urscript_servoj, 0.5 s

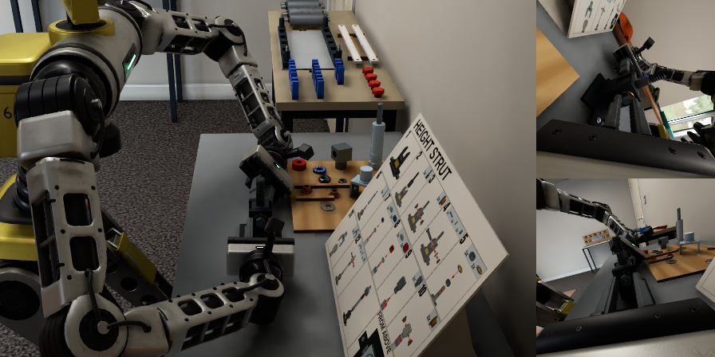R joints 11 48 -47 103 -37 49 -107, 322 -51 59, 1 100 0, 100 -1 -4, 27. L joints 69 48 -116 100 5 44 -85, 321 36 56, -19 -97 -15, -64 1 77, 16. Torso joints 335. Base. Camera 308 -1038 669, 3 89 -46, 100 -3 0
servoj([0.1898, 0.8291, -0.8136, 1.7920, -0.6420, 0.8617, -1.8598]) # right
rq_move(194) # right
servoj([1.2089, 0.8431, -2.0266, 1.7483, 0.0879, 0.7670, -1.4830]) # left
rq_move(218) # left
set_torso([0.335])
set_base([0.000, 0.000, 0.0000])

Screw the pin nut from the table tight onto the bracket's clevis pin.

servoj([0.1186, 0.7746, -0.6958, 1.7942, -0.7652, 0.9129, -2.3090]) # right
rq_move(214) # right
servoj([1.2193, 0.7805, -2.0837, 1.6607, 0.1894, 0.9068, -1.1476]) # left
rq_move(255) # left
set_base([0.000, 0.000, 0.0001])
